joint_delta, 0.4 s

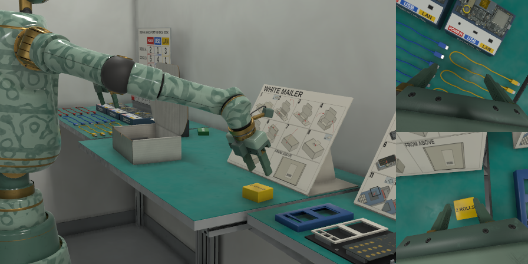R joints 74 68 -82 55 122 -56 -18, 567 -586 83, 48 11 -87, 21 -98 -1, 52. L joints 65 69 -60 59 100 -78 26, 524 635 106, 29 11 -95, 28 -96 -2, 110. Torso joints 320. Base. Camera -182 -1698 450, 44 88 -20, 89 -45 0

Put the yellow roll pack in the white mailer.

R485497502495501514489532
